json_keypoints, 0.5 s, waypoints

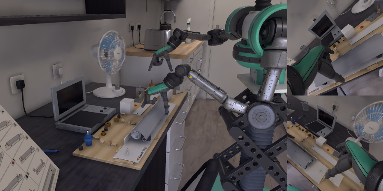R 465 -173 210, -1 34 -94, 100 0 -1, 72, tips 15 -12 123, 15 106 124, 6 44 74, -10 40 66, -21 39 60. L 479 119 102, 10 -1 -100, -97 24 -10, 70, tips 15 12 123, 15 -102 125, 6 -43 76, -10 -41 66, -22 -39 59. Base. Camera 423 1130 511, 10 -94 -33, -99 -10 0
{"right": {"points": [466.0, -213.9, 323.4, 419.0, -173.5, 210.9, 510.8, -173.5, 210.0], "thumb": [15.2, -12.3, 123.0], "index": [15.5, 105.6, 123.8], "middle": [6.2, 43.5, 74.3], "ring": [-10.3, 39.9, 66.4], "little": [-21.1, 38.7, 59.9]}, "left": {"points": [466.9, 120.8, 221.3, 435.2, 130.0, 97.5, 521.9, 108.6, 106.3], "thumb": [15.0, 12.3, 122.8], "index": [15.2, -101.5, 125.0], "middle": [6.2, -43.3, 75.9], "ring": [-9.9, -40.7, 65.6], "little": [-21.6, -39.4, 59.5]}, "base": [0.0, 0.0, 0.000]}

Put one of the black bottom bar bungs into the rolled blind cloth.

{"right": {"points": [456.7, -233.5, 322.8, 417.7, -195.9, 209.1, 494.0, -197.3, 208.1], "thumb": [15.2, -0.8, 124.2], "index": [15.5, 94.0, 125.0], "middle": [6.3, 43.1, 74.3], "ring": [-10.4, 40.0, 66.4], "little": [-20.6, 38.6, 59.7]}, "left": {"points": [466.9, 120.9, 221.3, 435.2, 130.1, 97.5, 521.9, 108.6, 106.2], "thumb": [15.1, 12.4, 122.8], "index": [14.7, -105.2, 123.6], "middle": [5.7, -43.6, 74.0], "ring": [-9.9, -40.8, 65.1], "little": [-21.7, -39.5, 59.0]}, "base": [-0.1, 0.0, 0.000]}
